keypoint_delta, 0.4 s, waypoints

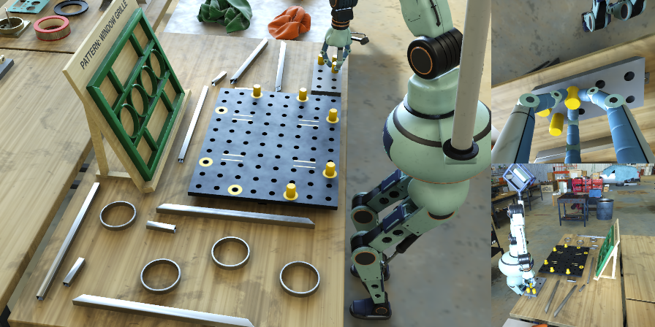R 307 1050 1694, 0 100 0, -83 0 -56, 18, tips 0 -17 146, 15 8 145, -15 9 145. Base. Camera 1098, 0 67 75, 100 1 0

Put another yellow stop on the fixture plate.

R498450499503500502496500497t500530480i465480471m535479471 B500500500
